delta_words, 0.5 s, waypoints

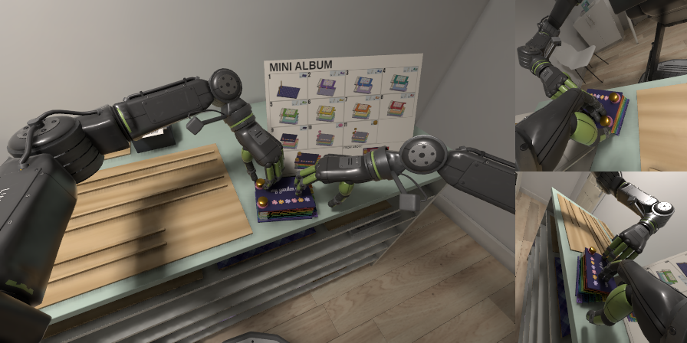R 138 419 328, -25 96 10, -92 -27 27, 67, tips 15 6 124, 23 88 125, 6 88 125, -10 40 66, -21 39 59. L 7 403 366, 2 100 0, -79 2 61, 19, tips 15 -29 124, 21 -66 126, 4 -60 125, -12 -58 121, -28 -60 110. Base. Head 6 46. Camera 1269, 0 72 70, 100 0 0

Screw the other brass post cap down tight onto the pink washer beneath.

R right 3 down 19 near 3 tipnear 2 tipright 3 close 16t500500500i500500500m499487502r500500500l500500500 L right 2 down 1 away 1 cw 18 close 19t505461482i499524491m501510495r500500500l500500500 B500500500
